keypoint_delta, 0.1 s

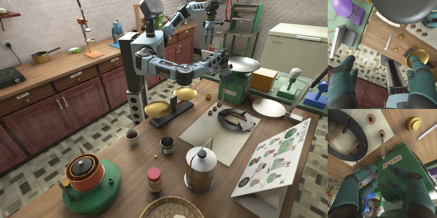R 405 606 1058, 36 93 7, -20 0 98, 21, tips 19 -18 131, 19 19 131, -19 18 131, -19 -18 131. L 308 396 1320, 0 100 0, -24 0 -97, 112, tips 19 66 131, 19 -66 131, -19 -66 131, -19 66 131. Base. Camera 815, -3 61 79, 100 5 0

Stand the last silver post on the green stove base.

R503512503502499506502499497i500500500m500499500r500500500 L500500500 B500500500
